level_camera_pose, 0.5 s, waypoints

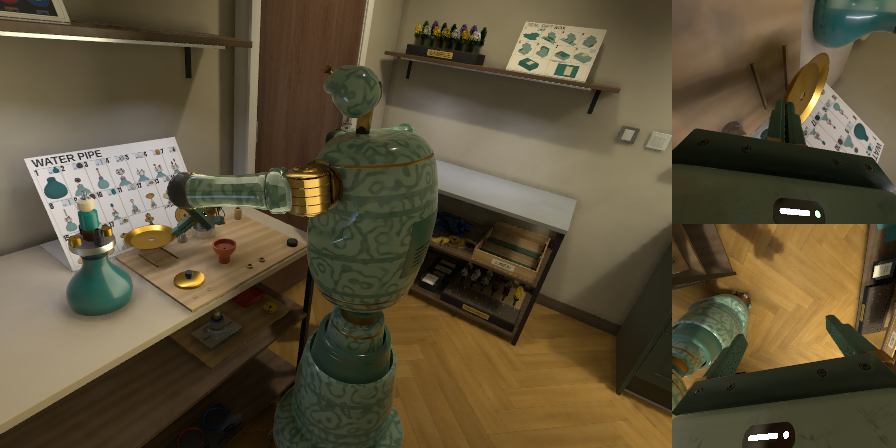R 327 542 1560, 0 100 0, 54 0 84, 110. L -429 630 1082, -68 63 -38, -55 -78 -31, 2. Base. Camera 716, 6 44 89, 99 -13 0
R582635640500600500554500584110 L393658520432563462445422469002 B500500500

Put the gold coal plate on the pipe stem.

L382615506426561474442421480000
